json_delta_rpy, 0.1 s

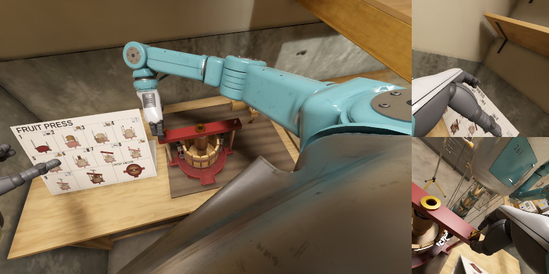R 443 -156 267, -1 0 -100, -85 52 1, 16, tips 15 29 124, 16 75 125, 7 44 74. L 432 120 419, 55 -77 -32, -81 -59 1, 96, tips 15 12 123, 21 -106 124, 4 -106 125. Base. Head -39 55. Camera 79 -46 732, 44 -36 -82, -63 -77 0

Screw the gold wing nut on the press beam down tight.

{"right": {"position": {"x": -2.1, "y": 0.0, "z": -0.2}, "rotation": {"roll": -0.1, "pitch": 0.1, "yaw": -1.3}, "grip": 0.06, "thumb": {"thumb_x": 0.2, "thumb_y": 3.4, "thumb_z": -0.5}, "index": {"index_x": 0.1, "index_y": -3.9, "index_z": -0.2}, "middle": {"middle_x": 0.0, "middle_y": 0.0, "middle_z": -1.0}}}
